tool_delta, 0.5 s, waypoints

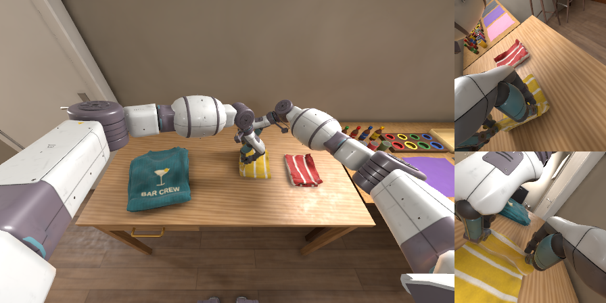R 99 639 643, -29 96 0, -96 -29 6, 0, tips 21 48 153, 31 67 154, 6 65 154. L 96 636 503, -30 95 0, -95 -30 6, 0, tips 21 -41 153, 29 -60 154, 6 -57 153. Base. Head 0 49. Camera 1545, 0 75 66, 100 0 0

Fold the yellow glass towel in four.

R499437504480501500500t504529488i498481491m501490494 L502438504481501500501t503470489i500519491m501507496 B500500500
